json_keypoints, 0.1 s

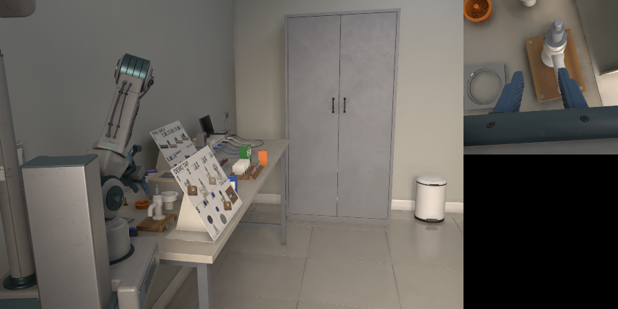R 589 1 157, 53 -23 -82, -39 -92 0, 42. Base. Camera -1037 -361 654, 97 1 -22, 0 -100 -4
{"arm": {"points": [525.0, 28.3, 254.4, 601.0, 29.8, 156.4, 577.0, -27.6, 156.7]}, "base": [0.0, 0.0, 0.000]}

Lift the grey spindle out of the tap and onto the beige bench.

{"arm": {"points": [523.1, 5.6, 255.3, 612.1, -0.8, 170.0, 589.6, -54.5, 170.4]}}
